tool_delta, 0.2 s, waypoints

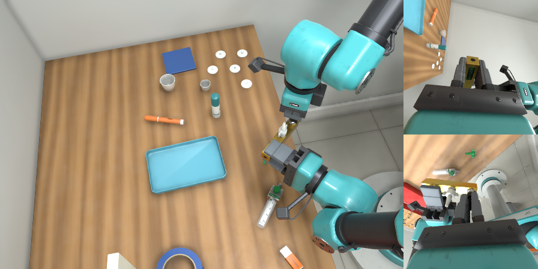R 149 686 465, -1 100 0, 38 0 93, 8. L 99 740 395, -77 -1 64, 1 -100 0, 22. Camera 1672, -7 85 52, 100 8 0

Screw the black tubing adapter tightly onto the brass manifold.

R500501500500499553493 L501501500500501499479
